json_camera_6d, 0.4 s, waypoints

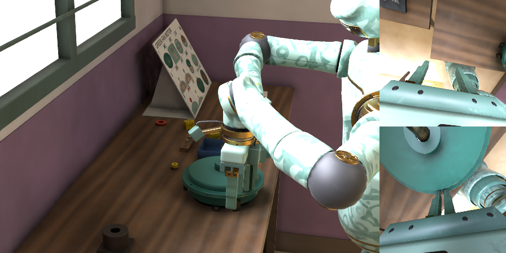R 148 147 1601, -2 93 37, 85 -18 50, 8. L 92 140 1298, -3 93 36, 25 -34 91, 66. Base. Camera 801, 1 -93 -37
{"right": {"position": [0.148, 0.147, 1.601], "rotation": [-0.532, -0.322, 0.783, 0.847, -0.183, 0.499], "gripper": 0.008}, "left": {"position": [0.092, 0.140, 1.298], "rotation": [-0.969, -0.114, 0.219, 0.246, -0.343, 0.907], "gripper": 0.066}, "base": [0.000, 0.000, 0.000]}

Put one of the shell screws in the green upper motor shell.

{"right": {"position": [0.148, 0.152, 1.603], "rotation": [-0.532, -0.322, 0.783, 0.846, -0.182, 0.500], "gripper": 0.000}, "left": {"position": [0.092, 0.140, 1.298], "rotation": [-0.969, -0.114, 0.219, 0.246, -0.343, 0.907], "gripper": 0.066}, "base": [0.000, 0.000, 0.000]}
